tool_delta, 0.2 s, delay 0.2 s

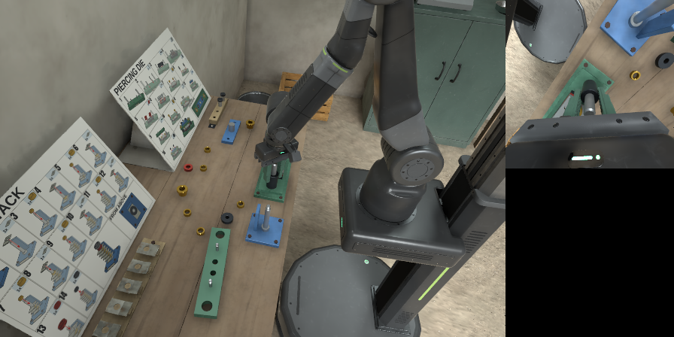R 101 709 697, 0 100 -1, -87 0 -50, 31. Base. Camera 775, 4 70 71, 100 -6 0

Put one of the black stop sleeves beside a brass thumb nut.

R500500500500500500515 B500500500
